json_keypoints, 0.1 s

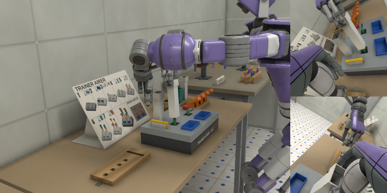R 468 163 271, -8 13 -99, 33 94 10, 41, tips 14 18 124, 23 74 125, 6 75 125, -11 43 56. L 531 366 243, 0 0 -100, -19 98 0, 20, tips 15 -29 124, 23 -64 126, 6 -64 125, -10 -40 66. Base. Camera 299 1413 563, 22 -94 -27, -98 -22 -4
{"right": {"points": [477.8, 147.3, 389.7, 457.8, 134.7, 268.2, 478.2, 191.9, 274.2], "thumb": [13.9, 18.5, 124.3], "index": [23.5, 74.4, 125.3], "middle": [5.9, 74.7, 125.3], "ring": [-10.8, 43.0, 55.7]}, "left": {"points": [530.7, 366.2, 363.1, 527.2, 386.0, 243.1, 534.7, 346.5, 243.1], "thumb": [15.0, -29.2, 124.3], "index": [23.4, -64.4, 125.5], "middle": [6.4, -64.2, 124.9], "ring": [-9.9, -39.8, 66.1]}, "base": [0.0, 0.0, 0.000]}

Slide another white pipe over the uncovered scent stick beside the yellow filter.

{"right": {"points": [478.8, 148.4, 374.3, 460.3, 142.7, 253.6, 475.5, 186.1, 258.1], "thumb": [16.8, 49.2, 115.9], "index": [22.6, 59.0, 121.4], "middle": [5.6, 60.2, 121.1], "ring": [-10.8, 43.1, 55.6]}, "left": {"points": [530.7, 366.2, 363.1, 527.1, 386.1, 243.2, 534.7, 346.4, 243.1], "thumb": [15.2, -29.1, 124.3], "middle": [6.4, -64.8, 125.7], "ring": [-9.7, -40.1, 65.7]}, "base": [0.0, 0.1, 0.000]}
